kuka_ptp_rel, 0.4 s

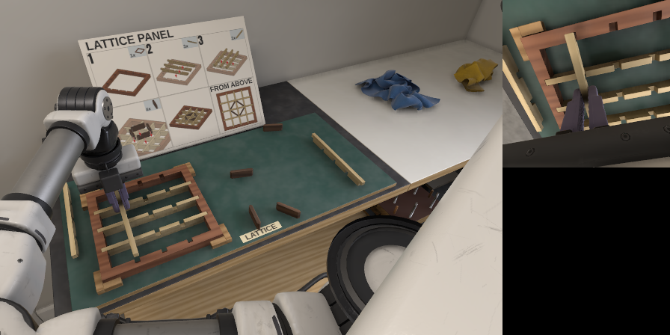R joints -59 98 85 104 81 93 -27, 730 53 57, 0 0 -100, -33 -94 0, 8. Torso joints 583. Camera 233 204 567, 51 -55 -67, -72 -69 2

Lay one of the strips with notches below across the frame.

PTP_REL {A1 -0.12, A2 -0.35, A3 0.38, A4 0.12, A5 0.44, A6 -0.31, A7 0.60}
GRIP(0.2)
